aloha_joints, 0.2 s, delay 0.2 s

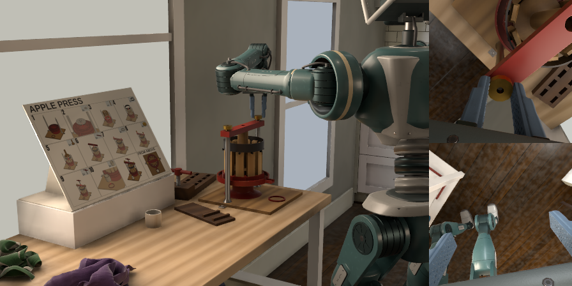R joints 131 68 -124 122 -75 86 -131, 370 -295 275, 1 1 -100, 0 -100 -1, 110. L joints 89 37 -78 80 -92 102 -154, 537 212 268, -1 0 -100, 29 96 0, 26. Torso joints 424. Base. Camera -1296 1006 601, 92 -32 -21, -33 -94 0
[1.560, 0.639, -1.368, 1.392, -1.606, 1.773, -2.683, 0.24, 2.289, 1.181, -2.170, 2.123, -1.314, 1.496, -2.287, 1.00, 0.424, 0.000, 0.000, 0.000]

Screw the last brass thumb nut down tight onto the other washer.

[1.559, 0.647, -1.364, 1.397, -1.604, 1.767, -2.897, 0.00, 2.289, 1.181, -2.170, 2.124, -1.314, 1.496, -2.286, 1.00, 0.424, 0.000, 0.000, 0.000]
